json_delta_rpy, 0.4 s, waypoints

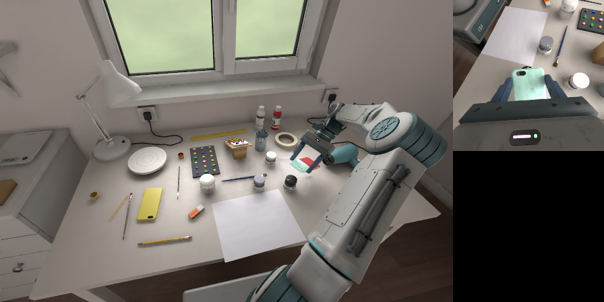R 479 -254 861, -25 61 -75, 92 40 1, 69. Base. Head -11 42. Camera 6 134 1421, 72 -14 -67, -20 -98 0

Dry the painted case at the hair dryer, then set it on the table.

{"arm": {"position": {"x": -5.8, "y": -14.6, "z": 6.1}, "rotation": {"roll": -8.2, "pitch": -3.3, "yaw": 28.1}, "grip": 0.59}}
